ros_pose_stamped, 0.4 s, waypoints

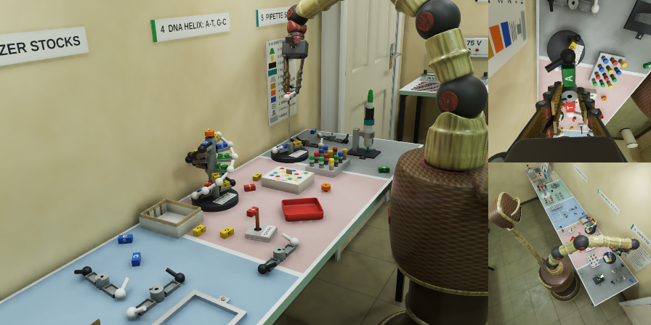R 549 -363 272, 4 37 -93, -99 13 0, 28. Base. Camera 322 1284 603, 24 -91 -35, -97 -23 -5
pose: {position: {x: 0.5494, y: -0.3634, z: 0.2718}, orientation: {x: -0.647, y: 0.738, z: 0.127, w: 0.141}}
gripper: {position: 0.0276}
base: {forward: 0.0000, left: 0.0000, turn_left: 0.000}

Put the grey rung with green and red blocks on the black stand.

pose: {position: {x: 0.5596, y: -0.3506, z: 0.2615}, orientation: {x: -0.647, y: 0.738, z: 0.126, w: 0.142}}
gripper: {position: 0.0180}
base: {forward: -0.0001, left: -0.0001, turn_left: 0.000}
